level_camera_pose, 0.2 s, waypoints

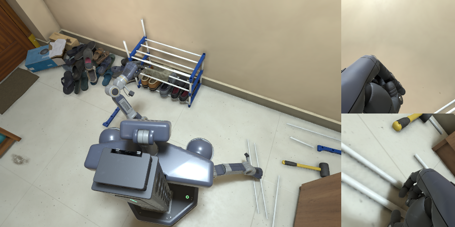R 545 1568 321, 0 100 0, 100 0 -5, 13, tips 17 27 106, 17 67 107, 7 43 73, -9 40 64, -21 39 58. L -214 904 811, 51 54 67, -33 84 -43, 0, tips 21 -44 81, 17 -48 124, 6 -44 74, -10 -40 66, -23 -38 60. Base. Camera 1586, -5 88 48, 100 5 0
R636892330500600500600500495013t500500500i500500500m500500500r500500500l500500500 L447726453551554567467584457000t500500500i500500500m500500500r500500500l500500500 B500500500

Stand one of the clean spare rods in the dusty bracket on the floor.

R637885330500600500600500495014t500499500m500500501r500500502l500500501 Li500501500l500500501
